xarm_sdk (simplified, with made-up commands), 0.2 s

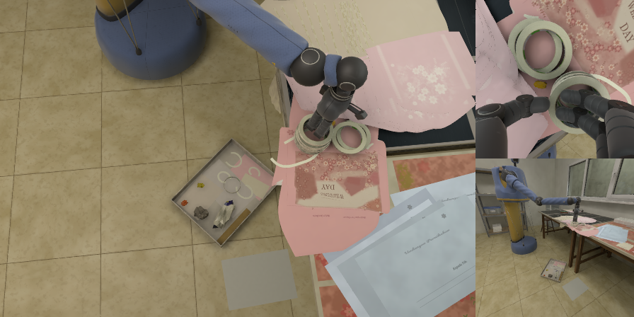R 1062 -237 790, 0 0 -100, -5 -100 0, 11, tips 0 -19 158, 15 18 159, -15 12 160. Camera 1173 -807 1894, -20 28 -94, 78 63 2
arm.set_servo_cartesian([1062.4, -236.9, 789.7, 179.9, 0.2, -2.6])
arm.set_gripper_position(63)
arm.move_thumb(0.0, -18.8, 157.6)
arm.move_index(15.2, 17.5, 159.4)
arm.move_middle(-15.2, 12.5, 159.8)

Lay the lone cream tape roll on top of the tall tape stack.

arm.set_servo_cartesian([1061.6, -236.2, 784.7, 179.9, -0.1, -2.6])
arm.set_gripper_position(0)
arm.move_thumb(0.0, -13.0, 154.7)
arm.move_index(15.2, 13.0, 157.2)
arm.move_middle(-15.2, 7.3, 156.4)
